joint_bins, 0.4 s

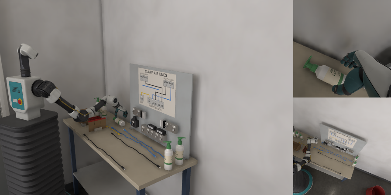R joints 34 19 74 15 -69 28, 624 -379 86, 12 25 -96, 88 -48 -1, 66, tips 15 6 125, 21 88 126, 4 87 126, -13 88 122, -28 90 109. Torso joints 401. Base. Camera -1090 -1568 809, 85 45 -26, 47 -88 0

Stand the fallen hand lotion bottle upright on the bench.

128 120 128 109 127 126 178 128 128 128 128 128 128 128 128 128 128 128 128 128 128 128 128 128 128 128
